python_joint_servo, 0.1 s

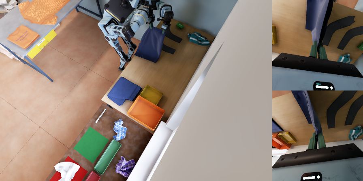R joints 140 15 -84 100 102 -101 85, 438 -20 377, 28 -7 -96, -2 100 -7, 7. L joints 133 -6 -83 35 104 -108 49, 577 -13 376, -8 -8 -99, -6 100 -8, 6. Torso joints 436. Base. Camera 1031 -1176 1725, -23 31 -92, 84 54 -3
right.servo_j([2.446, 0.258, -1.459, 1.753, 1.772, -1.760, 1.479])
right.gripper.move(0.007)
left.servo_j([2.316, -0.111, -1.443, 0.616, 1.818, -1.887, 0.862])
left.gripper.move(0.006)
torso.move(0.436)
base.move(0.000, 0.000, 0.000)

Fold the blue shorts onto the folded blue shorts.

right.servo_j([2.511, 0.270, -1.477, 1.746, 1.815, -1.771, 1.374])
right.gripper.move(0.006)
left.servo_j([2.336, -0.058, -1.413, 0.689, 1.845, -1.868, 0.994])
left.gripper.move(0.004)
